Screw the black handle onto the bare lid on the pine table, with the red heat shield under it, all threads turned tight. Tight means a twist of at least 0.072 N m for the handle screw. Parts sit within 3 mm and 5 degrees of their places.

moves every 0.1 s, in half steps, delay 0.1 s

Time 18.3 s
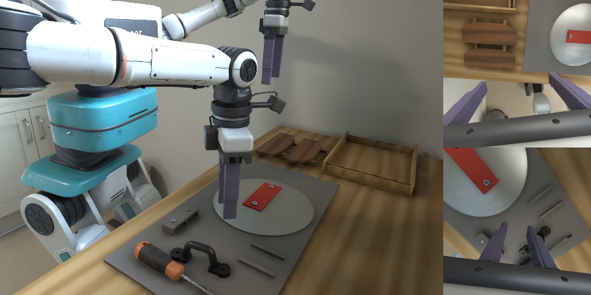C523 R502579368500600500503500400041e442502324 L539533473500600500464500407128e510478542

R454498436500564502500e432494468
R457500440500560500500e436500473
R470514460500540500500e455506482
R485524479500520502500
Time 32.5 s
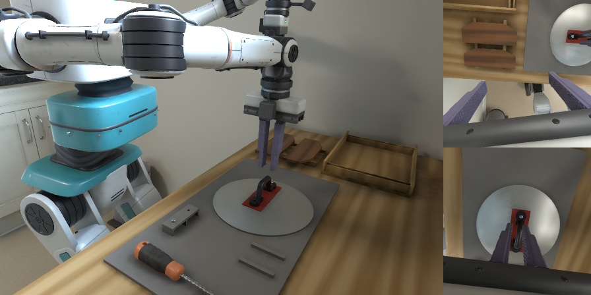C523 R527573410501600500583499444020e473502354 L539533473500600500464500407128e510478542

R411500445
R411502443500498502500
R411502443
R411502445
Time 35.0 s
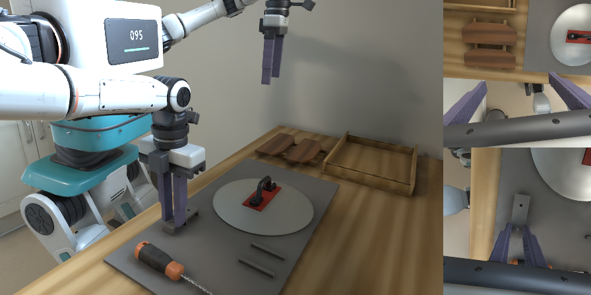C523 R478592379500600500584500445009e434510320 L539533473500600500464500407128e510478542

hold
hold
R500496500
R500474500
R502448502
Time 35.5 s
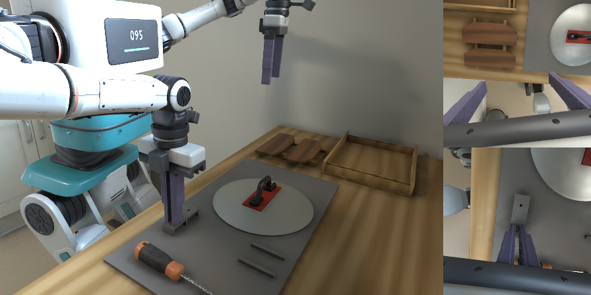C523 R478590379500600500584500445008e434509320 L539533473500600500464500407128e510478542

R508426504e504462504
R523420509e517456509
R553442521
R582474530
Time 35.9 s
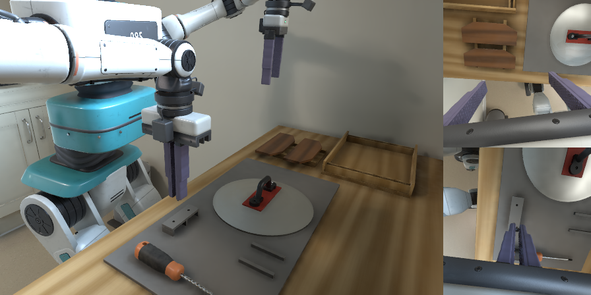C523 R484575382500600500584500445008e438501322 L539533473500600500464500407128e510479541

R596494535
R598500537
R598500535
R596504535
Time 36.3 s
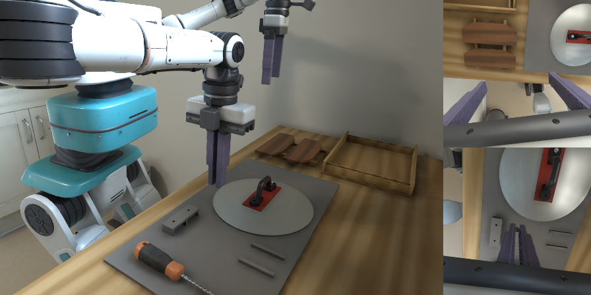C523 R505574389499600500584501445008e456501333 L539533473500600500464500407128e510479541

R592514533
R582526528
R551538517
R520542505
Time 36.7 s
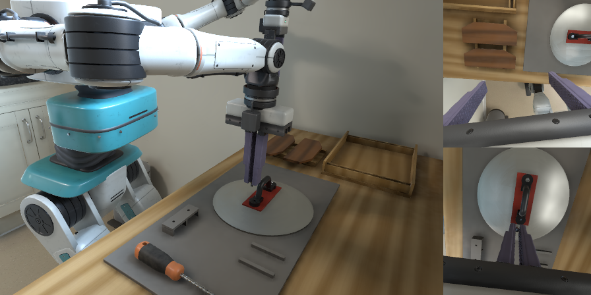C523 R522578395499600500584501445008e467505345 L539533473500600500464500407128e510479541

R504528500
R500510498
hold
hold
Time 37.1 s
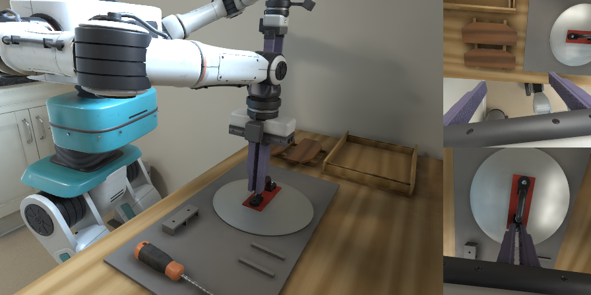C523 R522582395500600500584500445008e467506345 L539533473500600500464500407128e510479541

R500506500
R500512500
R500518500
R500520500
R500520500
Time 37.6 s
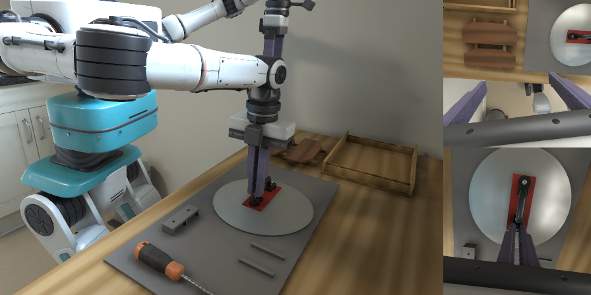C523 R522585395500600500584500445008e467508345 L539533473500600500464500407128e510479542

R500518500
R500512500
hold
hold
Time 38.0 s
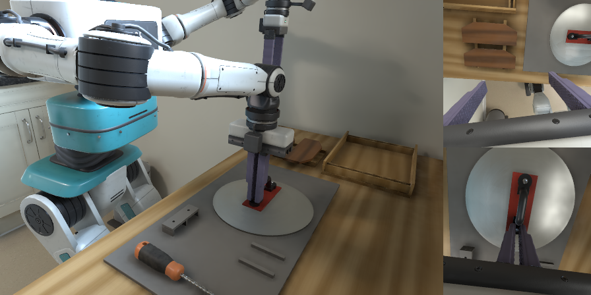C523 R522588395500600500584500445008e467509345 L539533473500600500464500407128e510479542

R500500500
hold
hold
hold
R500500500500500500512
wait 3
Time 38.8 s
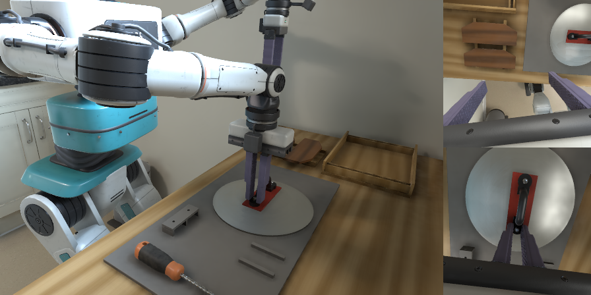C523 R522588395500600500584500445020e467509345 L539533473500600500464500407128e510479542

L500498500500498500460
R500480500 L500480500500484500460
R500456500500500500530 L500456500500466500460
R491440488500490500500 L500448500500458500460
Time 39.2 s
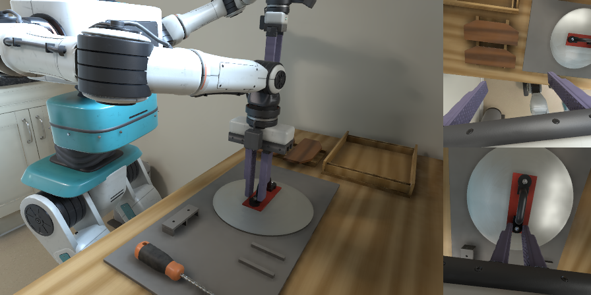C523 R522583395500600500584500445041e467507345 L539529473500600500476500403103e510477541

R478436473500476500500 L500454500500456500460
R461454454500458502500 L500472500500470500472
R446480437500440502500
R440496429500432500500
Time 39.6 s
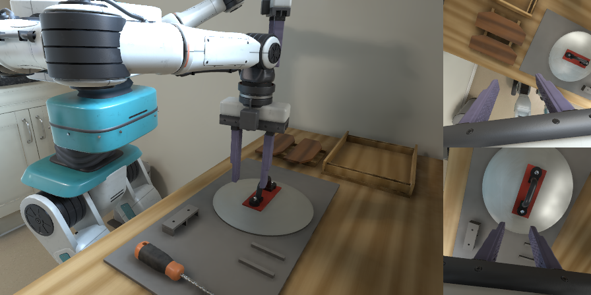C523 R514573386500600500597500474050e458503335 L539522473500600500498500400060e509474540

R438500425500430500500
R436502425500430502500
R438502427498430502500
R438500427498428502500
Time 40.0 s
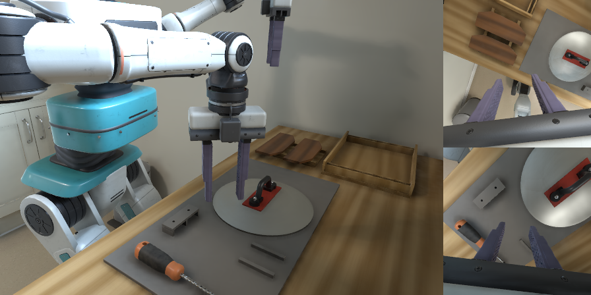C523 R500573369501600500596499527050e440504323 L539522473500600500497500400060e509474540

R438500425500428502500
R438502427500430502500e412500469
R440506429498432500500e415502477
R453526445498446500500e435512486 L500500500
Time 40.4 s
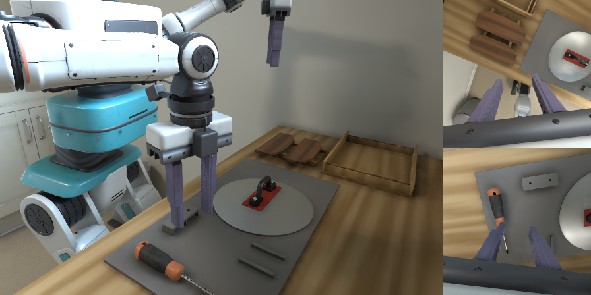C523 R486574353501600500569499573050e420505316 L539522473500600500497500400060e509474540

R468554462500464502500e458518492
R485560479500480502500
R494552492
R498530500
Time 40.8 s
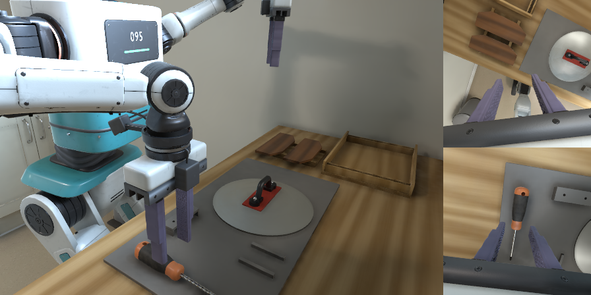C523 R481585348500600501555499584050e414509315 L539522473500600500497500400060e509474540

R500512500
hold
hold
R502514500498502500500
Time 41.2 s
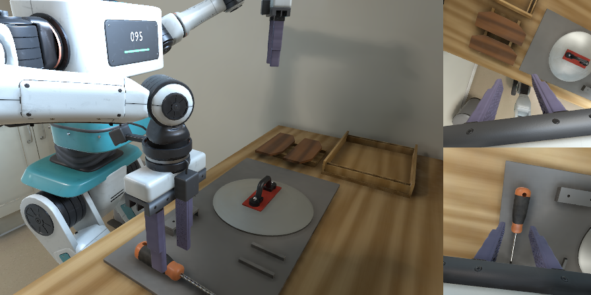C523 R481587348500600500555500584050e414509315 L539522473500600500497500400060e509474540

R502528500498504500500
R502532500
R500528502
R500526502
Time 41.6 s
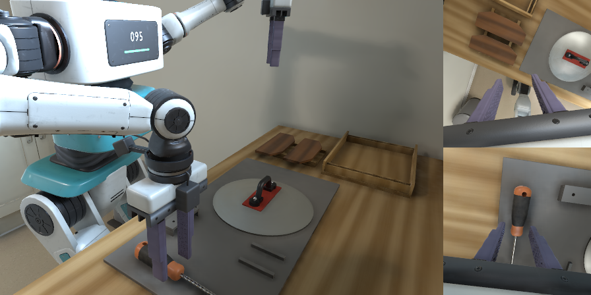C523 R482593348500600500556500583050e416511315 L539522473500600500497500400060e509474540

R500524500
R500514500
hold
R500500500
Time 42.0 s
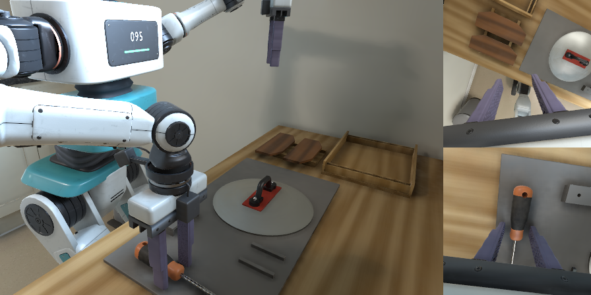C523 R482597348500600500556500583050e416512315 L539522473500600500497500400060e509474540

hold
R500500500500500500460
R500500500500500500460
R500500500500500500460
hold
R500500500500500500467
hold
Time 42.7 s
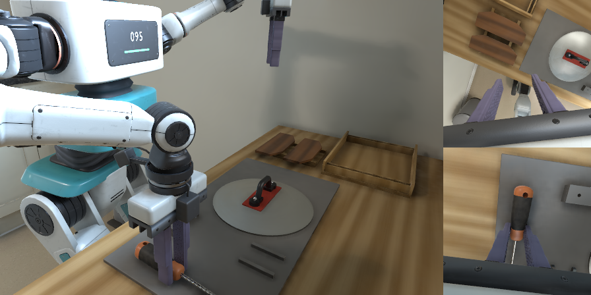C523 R482597348500600500556500583027e416512315 L539522473500600500497500400060e509474540

R500496500
R500474500
R502448504502502500500
R511432517510506505500
R522426533519512513500 L500500496
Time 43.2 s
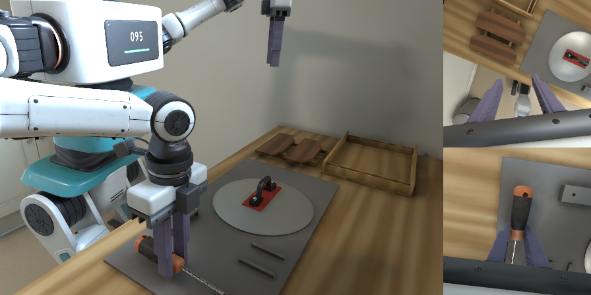C523 R482589349500600501558499582027e416510315 L539522473500600500497500400060e509474540

R533430552529516518500e551480511 L499500478e502498494
R540438564539522520500e559484515 L498498460e508484467
R544440568541524522500 L497498444e511480453
R544438568541524522500 L496496436e515482447
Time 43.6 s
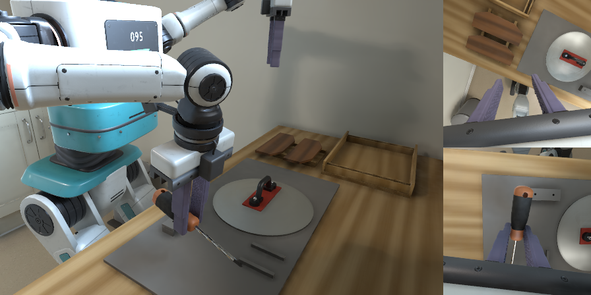C523 R490574361488596527569489571027e429507318 L539522467500600500497500400060e511471533

R546440570541524520500 L496496434e515486445
R548444571541524520500 L496496434e511486443
R550448571541524522500 L496498434e509488443
R552452571541524522500 L496498434e509490441
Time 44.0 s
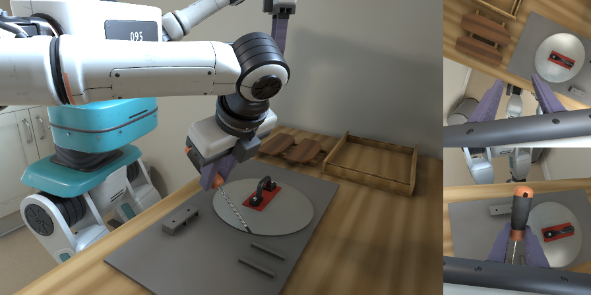C523 R500561376481580558583482552027e441509323 L538521452500600500497500400060e513468520

R554458575543524520500 L496496434e507492442
R556464575543524520500 L496496434e505492440
R560468575541524522500 L496496434e503494440
R562474577541524522500 L496496434e501496438
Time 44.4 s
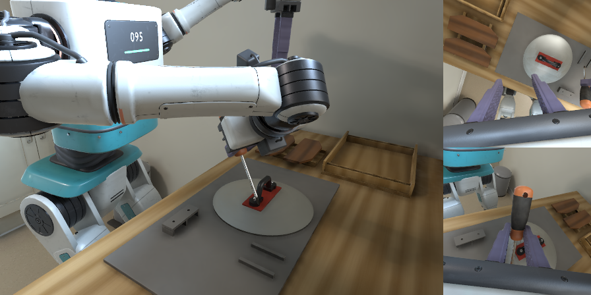C523 R513552392483553583594483530027e451515330 L537520438500600500497500400060e514466506

R564476577541524522500 L496498436e496498436
R564478573541524522500 L496498436e494500436
R560480569537524520500 L496496436e492502436
R553482559533522516500 L497496440e491502440
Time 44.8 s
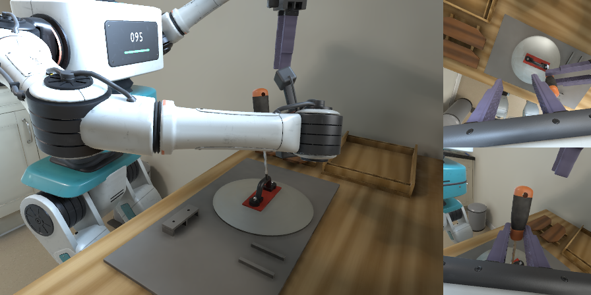C523 R527547409493522597599493509027e458525338 L536520423500600500497500400060e513466491

R538486542525516511500 L496498456
R525492525514510507500 L499500474
R511496513506504504500 L499500488
hold
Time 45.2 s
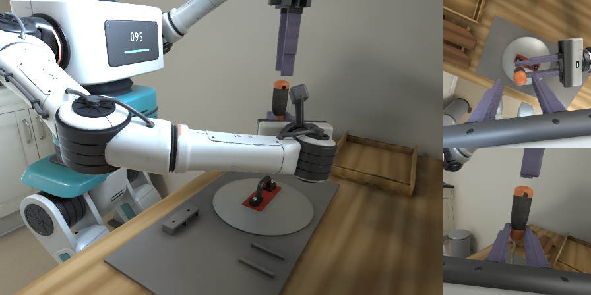C523 R535544417502506600600500498027e460530342 L535519415500600500497500400060e511467484

L500498500
R500500498
hold
L502504502
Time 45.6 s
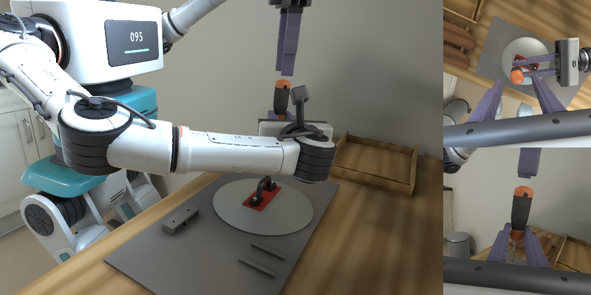C523 R535544417502506600600500498027e460530341 L535519415500600500497500400060e511466484

L502524502498498502500
L502548500
L502568500
L500576500
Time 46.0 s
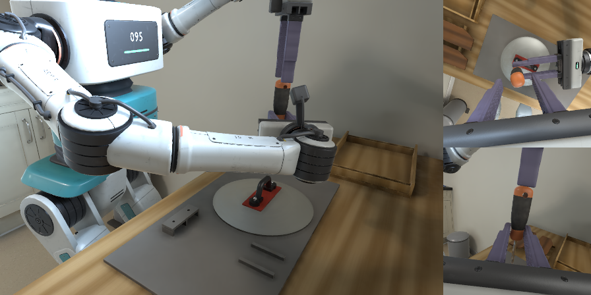C523 R535544417502506600600500498027e460530342 L535526415499600499498499400060e515470487

L498566500e513518509
L500546498
L500522498
hold
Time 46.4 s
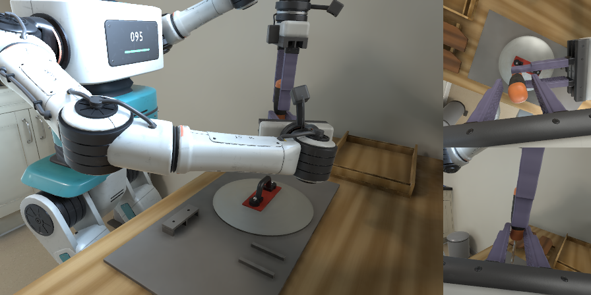C523 R535544417502506600600500498027e460530342 L535539415499600499498499400060e517474488

hold
L500500502500500500460
L500500500500500500460
L500500500500500500460
hold
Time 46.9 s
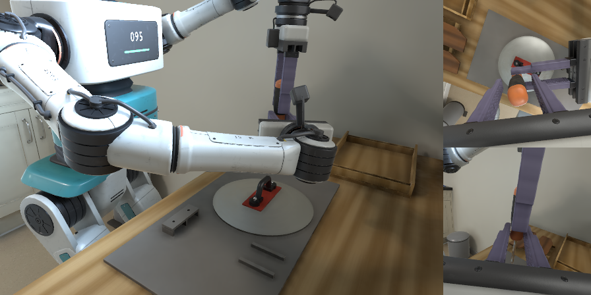C523 R535544417502506600600500498027e460530342 L535539415499600499498499400052e517474488

L500500500500500500460
L500500500500500500470
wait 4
R500500500500500500533
hold
hold
